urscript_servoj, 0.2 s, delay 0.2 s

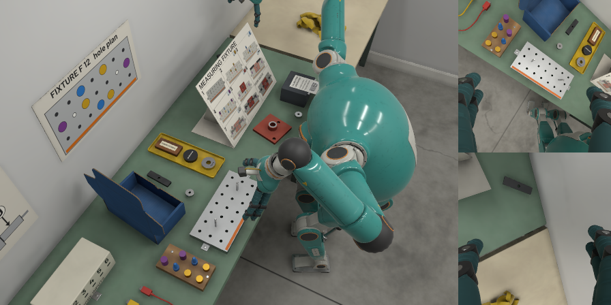R joints 77 123 -28 105 102 -94 53, 423 -514 257, 32 -26 -91, 73 -55 41, 126, tips 0 -75 146, 12 74 147, -12 74 147. L joints 97 124 -26 101 127 -103 124, 360 420 348, 40 -17 -90, 12 -96 23, 126, tips 0 75 145, 12 -74 147, -12 -74 147. Torso joints 388. Base. Camera 357 1014 1272, 5 -61 -79, -100 -8 -1
servoj([1.3468, 2.1531, -0.4870, 1.8241, 1.7824, -1.6360, 0.9299]) # right
rq_move(0) # right
set_thumb([0.000, -0.075, 0.146]) # right
set_index([0.012, 0.074, 0.147]) # right
set_middle([-0.012, 0.074, 0.147]) # right
servoj([1.6926, 2.1658, -0.4597, 1.7607, 2.2120, -1.7986, 2.1698]) # left
rq_move(0) # left
set_thumb([0.000, 0.075, 0.145]) # left
set_index([0.012, -0.074, 0.147]) # left
set_middle([-0.012, -0.074, 0.147]) # left
set_torso([0.388])
set_base([0.000, 0.000, 0.0000])

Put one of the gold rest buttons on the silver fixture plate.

servoj([1.6969, 2.1756, -0.5062, 1.7641, 2.2101, -1.7659, 2.1345]) # left
rq_move(27) # left
set_thumb([0.000, 0.063, 0.145]) # left
set_index([0.012, -0.062, 0.147]) # left
set_middle([-0.012, -0.062, 0.147]) # left
